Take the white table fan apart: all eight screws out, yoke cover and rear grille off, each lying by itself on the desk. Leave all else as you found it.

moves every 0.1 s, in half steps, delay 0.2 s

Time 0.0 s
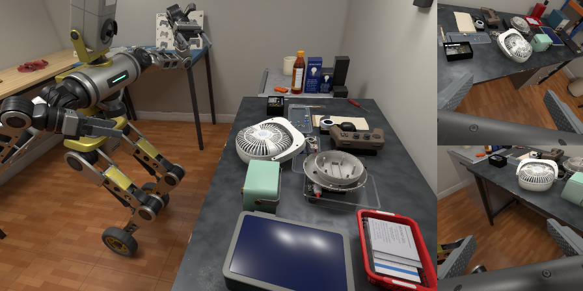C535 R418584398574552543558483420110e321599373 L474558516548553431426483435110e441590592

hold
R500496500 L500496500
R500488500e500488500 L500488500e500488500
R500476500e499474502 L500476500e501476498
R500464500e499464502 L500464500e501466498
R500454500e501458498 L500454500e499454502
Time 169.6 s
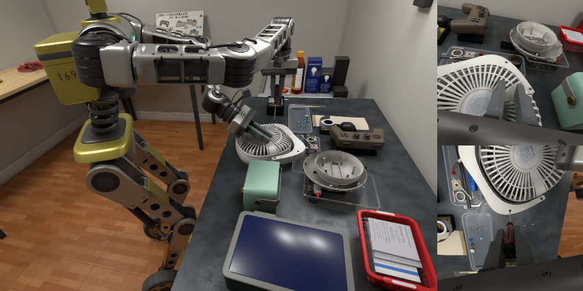C535 R542591448497600500400497502014e506542387 L531610409579551466460501408016e476556494

R500526500
R500516500
R500512500
R501510498
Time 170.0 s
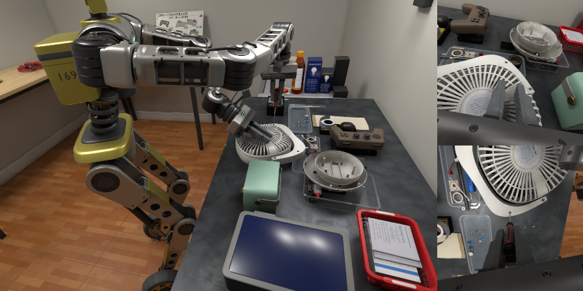C535 R542595448497600500400497502014e505544387 L531610409579551466460501408016e476556494

R501510498
R500514497
hold
hold
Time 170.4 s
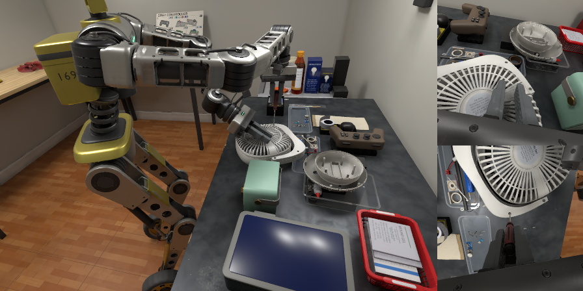C535 R542596448497600500400497502014e505545386 L531610409579551466460501408016e476556494

R501514498499450502500
R500514497502400501500
R500514497502380501500
R500512497502378501500
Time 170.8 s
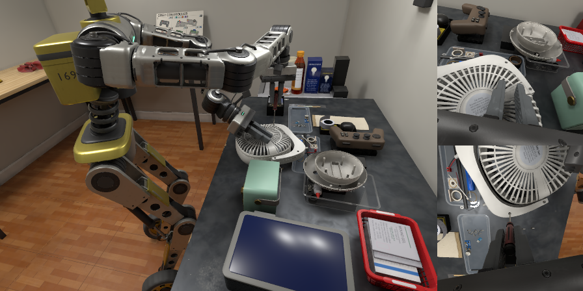C535 R542596448498600500401498488014e505545386 L531610409579551466460501408016e476556494

R500512497500378503500
R500512497500378503500
R500512497502378501500
R500512497502386501500
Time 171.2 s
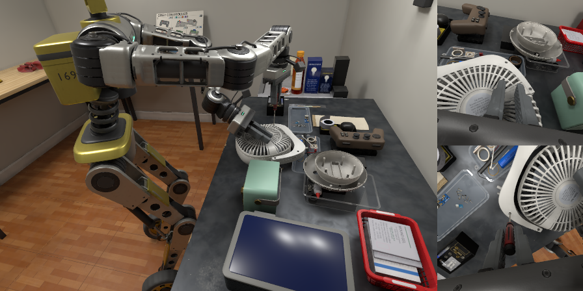C535 R541596447498600500446499416014e506544386 L531610409579551466460501408016e476556494

R501512496500426503500
hold
R500512497499494502500
hold
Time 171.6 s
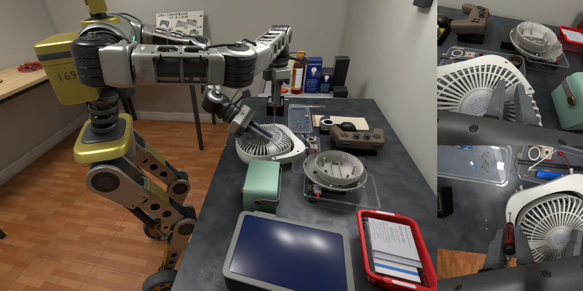C535 R541596447498600500518500402014e506542385 L531610409579551466460501408016e476556494

hold
R501512498499450502500
R502514497500400503500
R502514497502380501500
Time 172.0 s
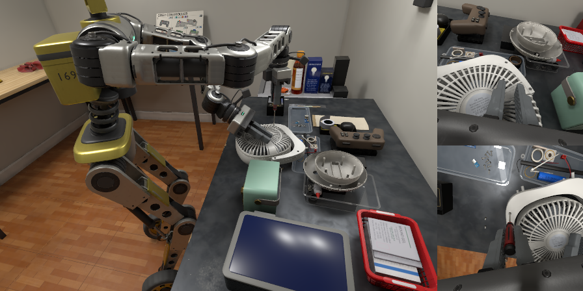C535 R541596447498600500520500402014e506542385 L531610409579551466460501408016e476556494

R501514496502378501500
R502514497502378501500
R502514497500378503500
R502514497500376503500
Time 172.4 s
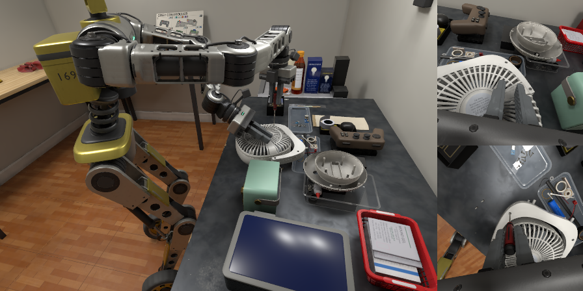C535 R541596447499600500584501446014e506541385 L531610409579551466460501408016e476556494

R501514498502376501500
R501514498502378501500
R501514498500378503500
R503514500500376503500
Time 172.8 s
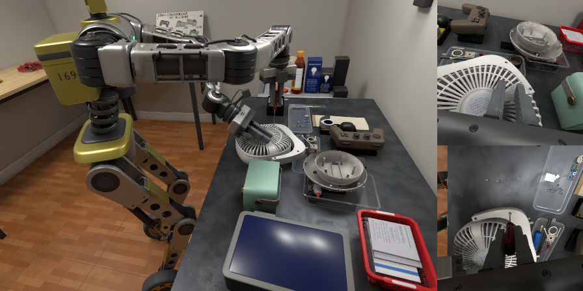C535 R542596447499600500595501532014e506540385 L531610409579551466460501408016e476556494

R501514498500376503500
R501514498503378502500
R501514498503378502500
R500514500502376501500
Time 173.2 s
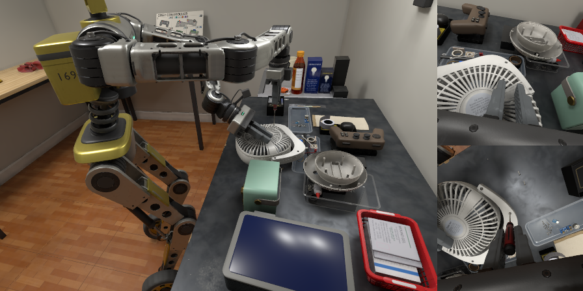C535 R542596447499600500534501594014e506540385 L531610409579551466460501408016e476556494

R500514500500384503500
R500514500499426502500
hold
hold
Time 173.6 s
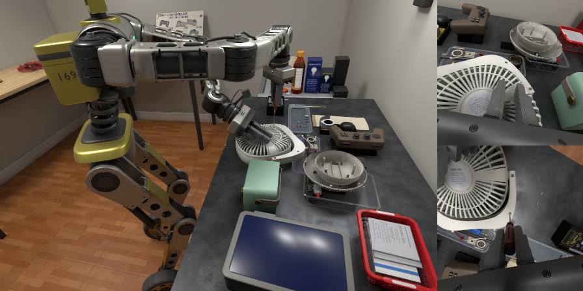C535 R542596447498600500450499586014e506539386 L531610409579551466460501408016e476556494

hold
R501508498499548502500
R501502498499598502500
R501502498497620500500
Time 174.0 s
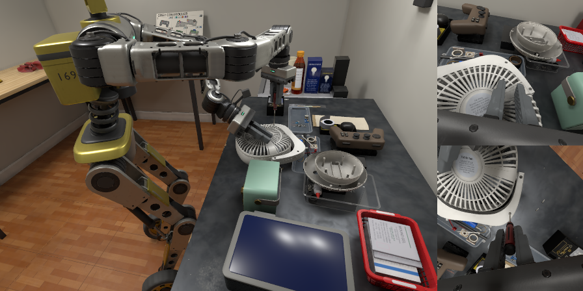C535 R542596448498600500440499580014e506539386 L531610409579551466460501408016e476556494

R501502498497622500500
R501502498497620500500
R501502498499620502500
R501502498497622500500
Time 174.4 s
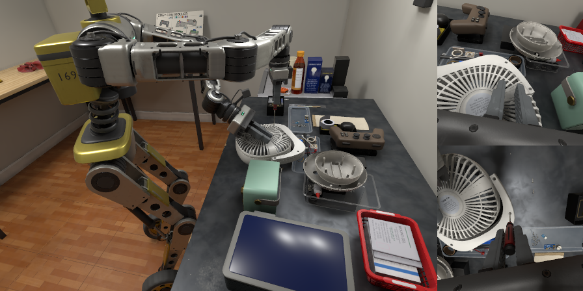C535 R542596447499600499504501600014e506539386 L531610409579551466460501408016e476556494

R501502498497622500500
R500502497497622500500
R500502497497622500500
R500502500497620500500
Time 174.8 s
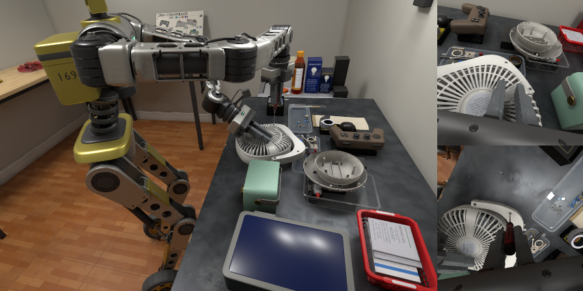C535 R542596447498600499587502550014e506540386 L531610409579551466460501408016e476556494

R500502500497620500500
R500502500497622500500
R500502500497622500500
R500502500497620500500
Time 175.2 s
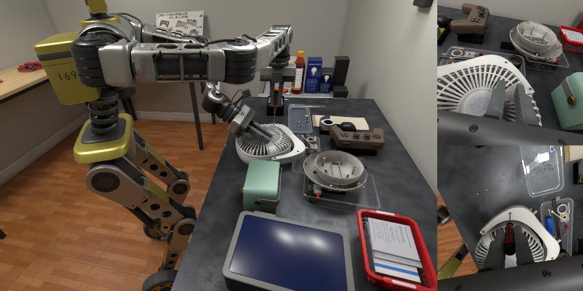C535 R542596447498600499593502464014e506540385 L531610409579551466460501408016e476556494

R500502500497620500500
R500502500497622500500e499514504
R502502501496622502500
R502502501496620502500
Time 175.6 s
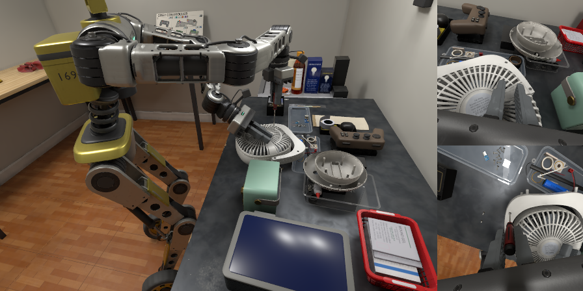C535 R541596447498600500530500405014e506541385 L531610409579551466460501408016e476556494

R502502501497620500500
R502502501497622500500
R502502501497622500500
R502504501497622500500
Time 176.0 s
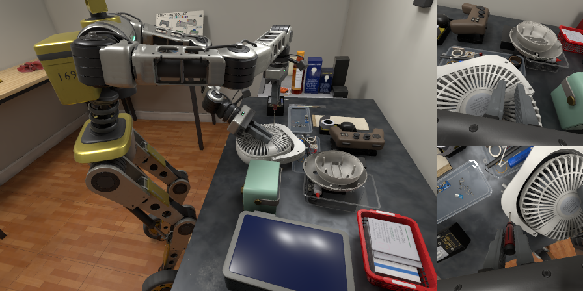C535 R541596447498600500444499417014e506543386 L531610409579551466460501408016e476556494

R503506500497612500500
R501510498499570502500
R500512497499528502500
R498514499
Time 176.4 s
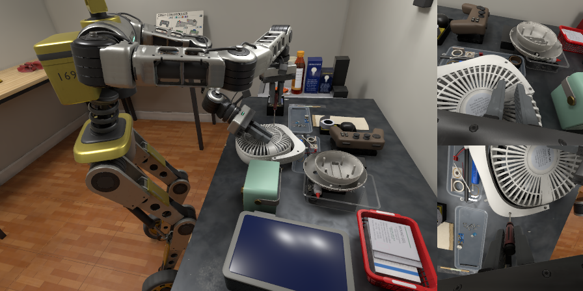C535 R542596448498600500401498490014e505544386 L531610409579551466460501408016e476556494

hold
hold
R500514497500448503500
R500514497502398504500
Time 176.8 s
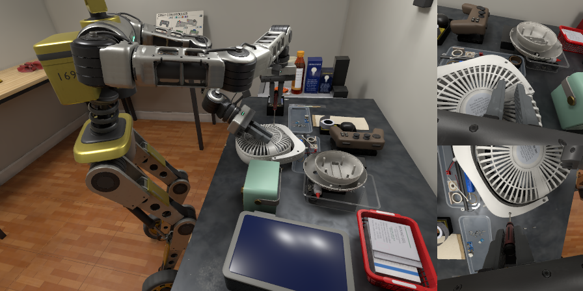C535 R542596448499600500400499503014e505545386 L531610409579551466460501408016e476556494

R500512497502380504500
R497512498500378503500
R498512496502376501500
R498512496500376503500
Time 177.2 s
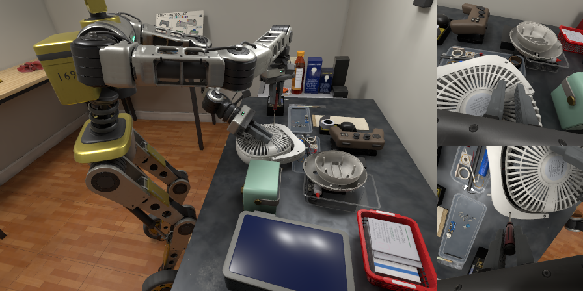C535 R541596448498600500415498448014e505544386 L531610409579551466460501408016e476556494

R500512497500376503500
R500512497500376503500
R501512496502376504500
R501512496502376504500
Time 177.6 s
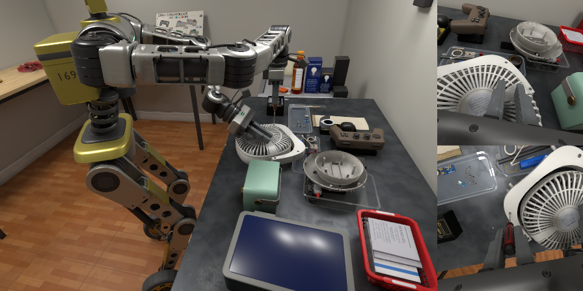C535 R541596447499600499487499401014e506542386 L531610409579551466460501408016e476556494

R501512496502374504500
R501512496502374501500
R501512496502376501500
R502512497500376503500
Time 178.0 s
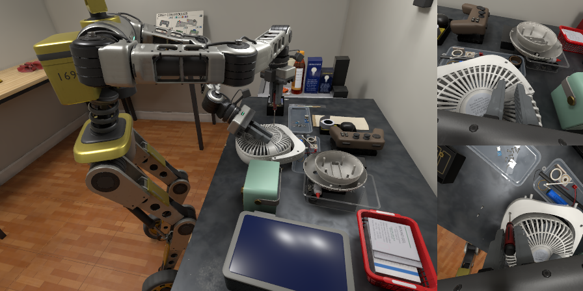C535 R541596447498600499570501428014e506541385 L531610409579551466460501408016e476556494

R501512498500376503500
R501512498500376503500
R501512498500376503500
R501514498502376504500
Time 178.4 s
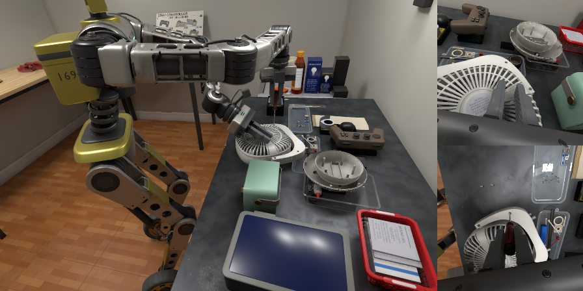C535 R542596447499600500600501509014e506540385 L531610409579551466460501408016e476556494

R501512498502376504500
R501512498500376503500
R500514500502376501500
R500512500500376503500
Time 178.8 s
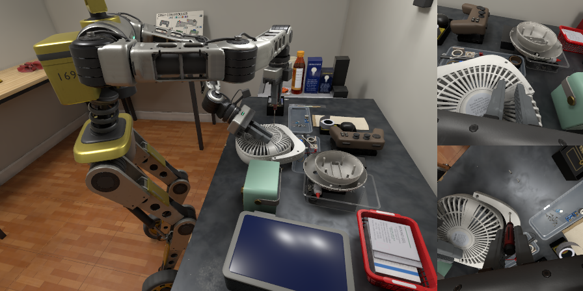C535 R542596447499600500555501584014e506540385 L531610409579551466460501408016e476556494

R500510500502376504500
R500508500500392503500
R501504498500474503500
R501502498499564502500
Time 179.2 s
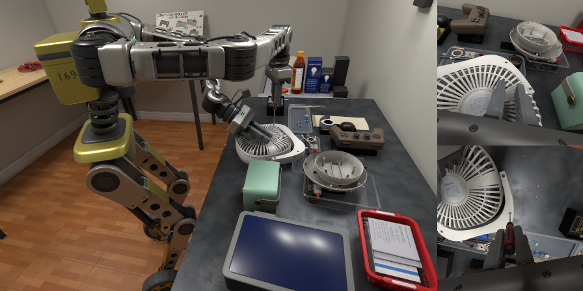C535 R542596447498600500469500595014e506539386 L531610409579551466460501408016e476556494

R501502498497610500500
R501500498497620500500
R501500498499620502500
R501502498499620502500
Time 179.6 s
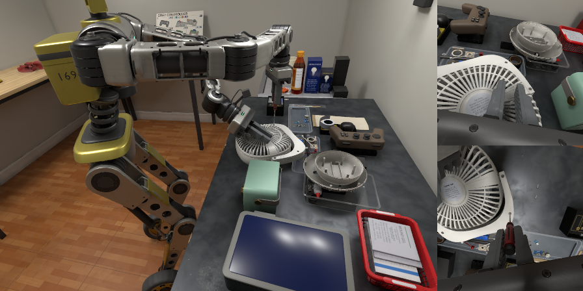C535 R542596447498600499493500600014e506539386 L531610409579551466460501408016e476556494

R501502498497622500500
R501502498496622499500
R501502498496622499500
R501502498497620500500
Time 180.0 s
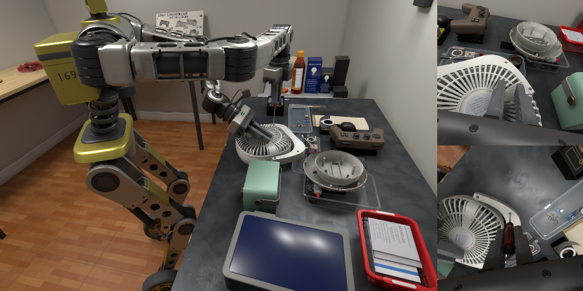C535 R542596447498600500573502568014e506539385 L531610409579551466460501408016e476556494

R500502500498620499500
R500502500498622499500
R500502500497622500500
R500502500497622500500
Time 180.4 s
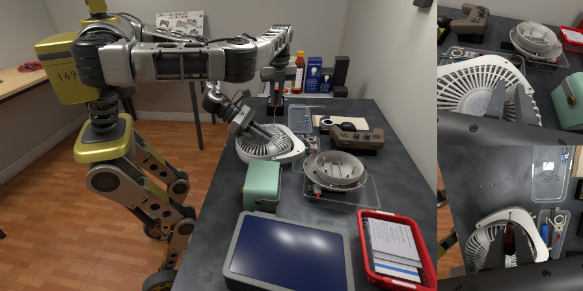C535 R542596447498600499599502485014e506540385 L531610409579551466460501408016e476556494

R500502500497620500500
R500502500497620500500
R502502501497622500500
R502502501497622500500
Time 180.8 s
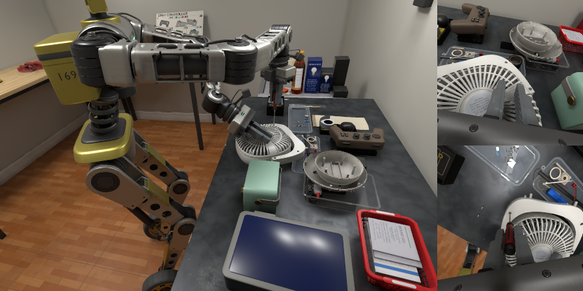C535 R541596447498600499550500413014e506540385 L531610409579551466460501408016e476556494

R502502501497620500500
R502502501497620500500
R502502501497622500500e499510504
R502502501497622500500
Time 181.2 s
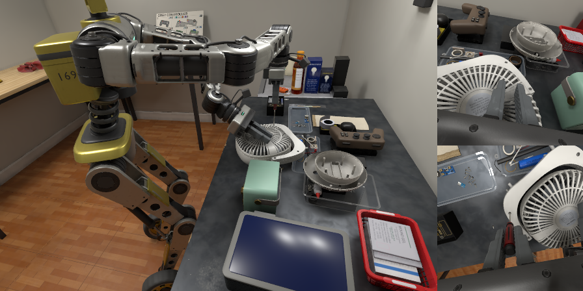C535 R541596447498600500474499403014e506541386 L531610409579551466460501408016e476556494

R503504500497620500500
R503508500497612500500
R501510498497572500500
R501514498499528502500
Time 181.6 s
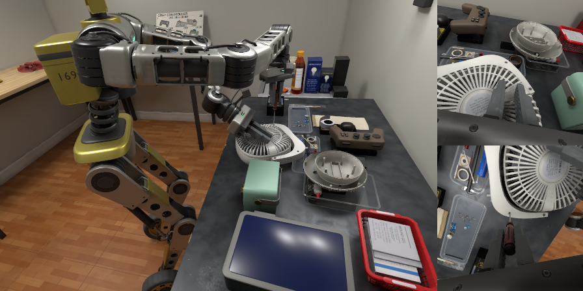C535 R541596448498600500405498470014e506543386 L531610409579551466460501408016e476556494

hold
hold
hold
R501508498
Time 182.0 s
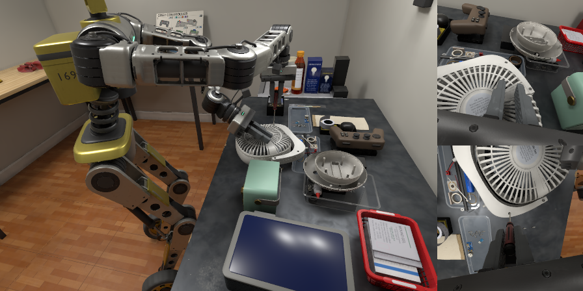C535 R542596448498600500400498503014e506543386 L531610409579551466460501408016e476556494

R503502500
R503502500500498500500
R503504500500490500500
R500508500500452500500
R498512499502410501500
R497514498503388500500
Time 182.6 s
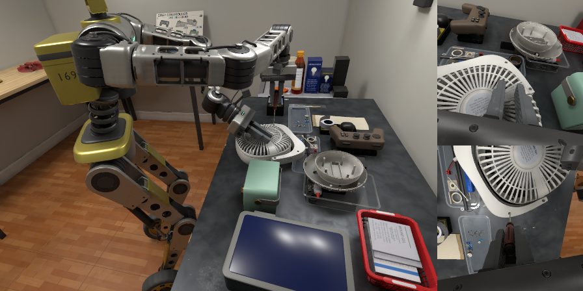C535 R542596448497600500400497500014e506543386 L531610409579551466460501408016e476556494

R500514497503392502500
R500514497500430503500
hold
hold
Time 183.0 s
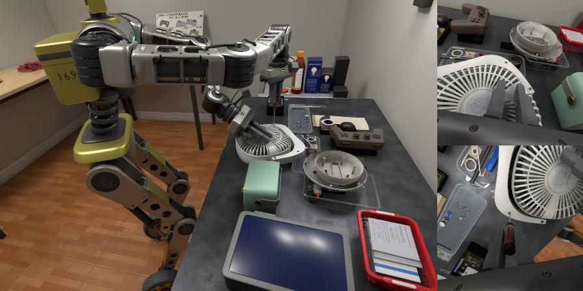C535 R541596447498600500424498435014e506542386 L531610409579551466460501408016e476556494

hold
R503508500
R504502501
R504502501
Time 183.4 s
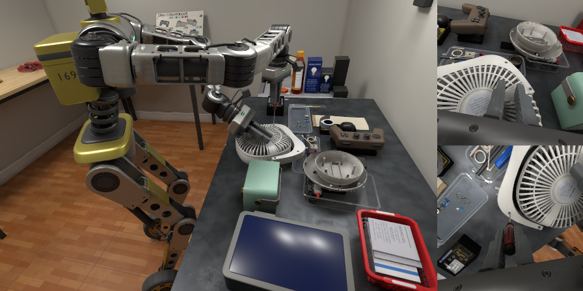C535 R541596448498600499432498426014e506542386 L531610409579551466460501408016e476556494

R503504500500492500500
R501508498503452500500
R498512496503410500500
R498514496503388500500
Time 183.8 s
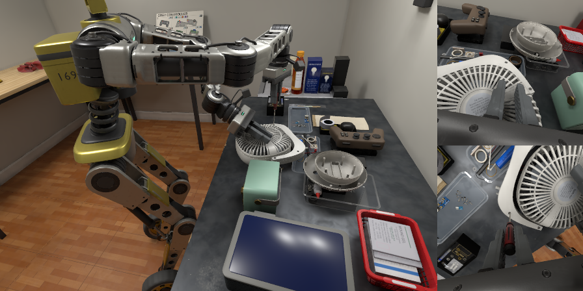C535 R541596448497600499437498422014e506542387 L531610409579551466460501408016e476556494

R500514497502392501500
R502514497500432503500
R501514498500474503500
hold
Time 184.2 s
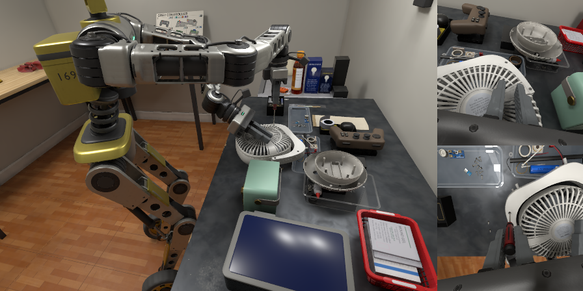C535 R541596447498600499506500400014e506541385 L531610409579551466460501408016e476556494

hold
R504508501
R506502502
R506502502
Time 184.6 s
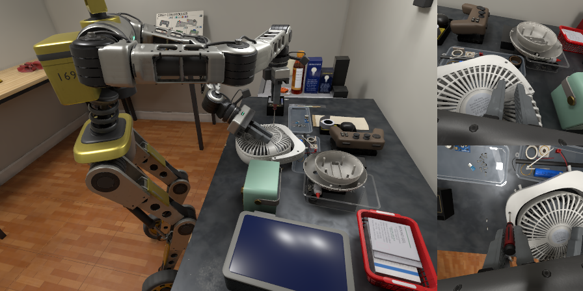C535 R541596447498600499511500401014e506541385 L531610409579551466460501408016e476556494

R504504501500492500500
R501508498501452498500
R498512496503410500500
R498512496503390500500
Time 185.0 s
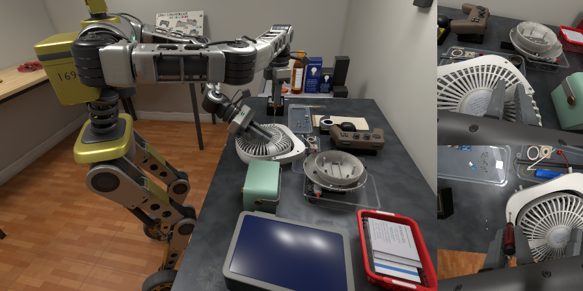C535 R542596447497600499517499401014e506541386 L531610409579551466460501408016e476556494

R500512497502392501500
R501512498500430503500
hold
hold
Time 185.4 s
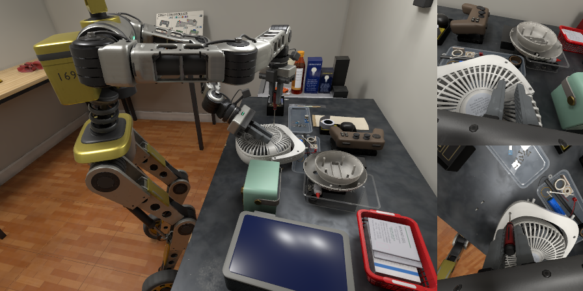C535 R541596447499600499579501439014e506541385 L531610409579551466460501408016e476556494

hold
R500512497502454501500
R501512496502408501500
R502514497500390503500
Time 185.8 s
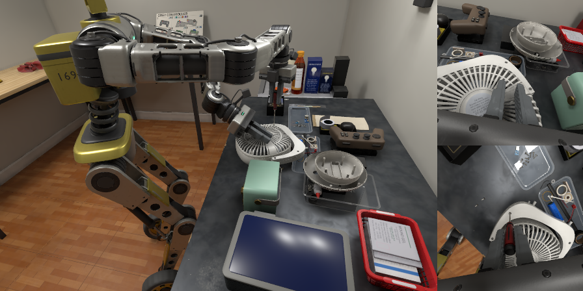C535 R541596447498600499584501445014e506540385 L531610409579551466460501408016e476556494

R502514497500390503500
R501512498500390503500
R501512498502390501500
R501514498502390501500
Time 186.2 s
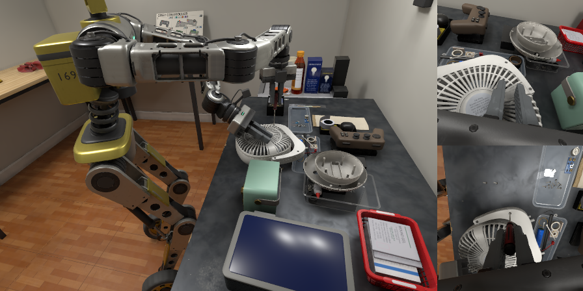C535 R542596447499600500598501521014e506540385 L531610409579551466460501408016e476556494

R501514498502390504500
R501514498500388503500
R500512500502388501500
R500514500502390501500
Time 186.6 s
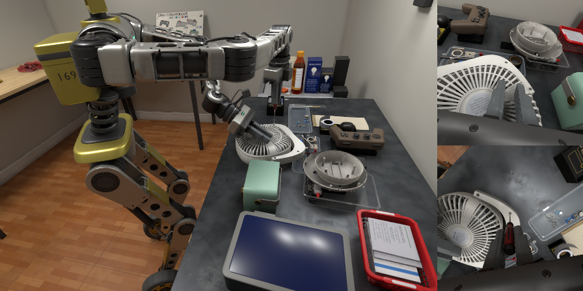C535 R542596447498600500553501585014e506539385 L531610409579551466460501408016e476556494

R500512500502390504500
R500510500500390503500
R500508500500404503500
R503504500500484503500
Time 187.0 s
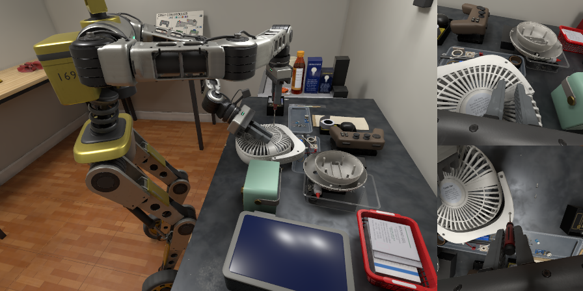C535 R542596447498600500475500597014e506539385 L531610409579551466460501408016e476556494

R506502499499570502500
R506502499497612500500
R503502500497620498500
R503502500497620498500
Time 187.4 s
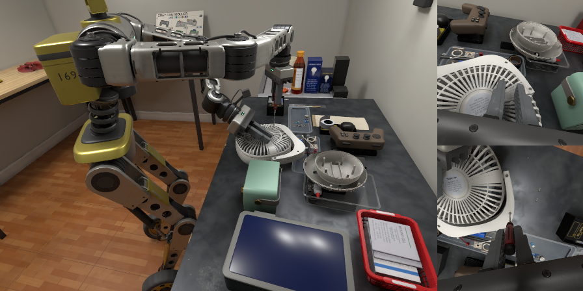C535 R542596447497600499482500598014e506538386 L531610409579551466460501408016e476556494

R503502500498620499500
R503502500498622499500
R503502500498622499500
R503502500498620499500
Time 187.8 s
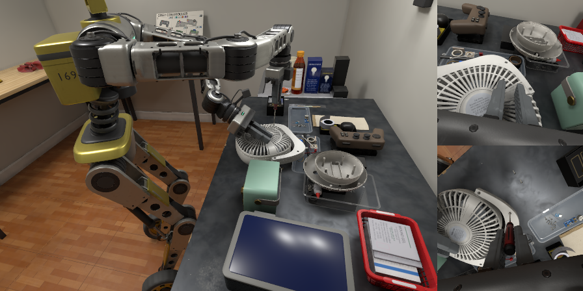C535 R542596447497600499565503576014e506539386 L531610409579551466460501408016e476556494

R503502500497620498500
R502502501497622498500
R502502501497622498500
R502502501497620498500
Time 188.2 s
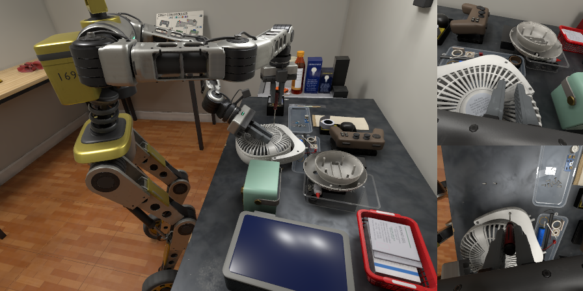C535 R542596447497600499600503496014e506539386 L531610409579551466460501408016e476556494

R502502501497620498500
R502502501497622498500
R503502500498622499500
R503502500498620499500
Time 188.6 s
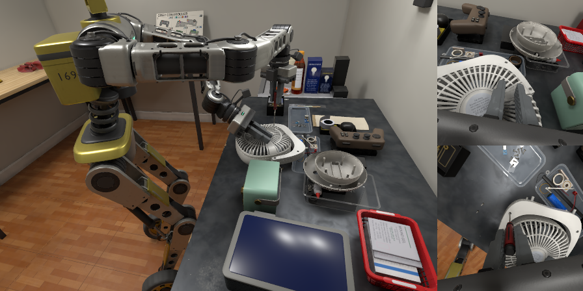C535 R542596447497600499560501420014e506540386 L531610409579551466460501408016e476556494

R502502501497620498500
R503502502496622499500e498510503
R503502502496622499500
R504502501498622499500
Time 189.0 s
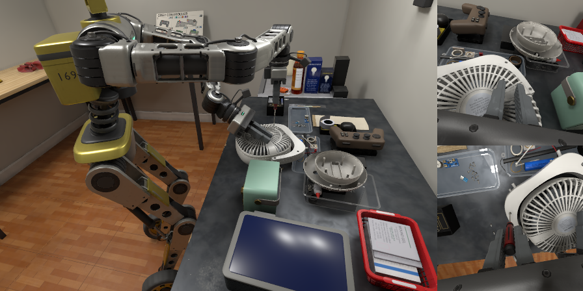C535 R542596448497600499475499403014e506540386 L531610409579551466460501408016e476556494

R503502500497620498500
R503504500498620499500
R502506501497614500500
R501510498498572499500
